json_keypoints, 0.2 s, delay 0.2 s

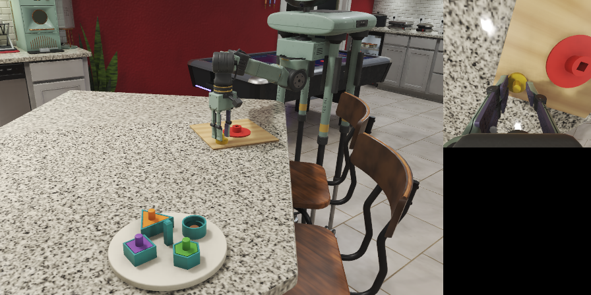R 861 144 44, 0 1 -100, -100 8 0, 34. Base. Camera 1787 1002 514, -68 -63 -38, -69 73 2
{"arm": {"points": [860.9, 143.2, 164.0, 887.5, 141.8, 44.0, 833.5, 146.1, 44.1]}, "base": [0.0, 0.0, 0.000]}

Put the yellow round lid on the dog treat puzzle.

{"arm": {"points": [860.9, 142.9, 162.5, 874.7, 142.5, 42.5, 846.7, 144.8, 42.6]}, "base": [0.0, -0.1, 0.000]}
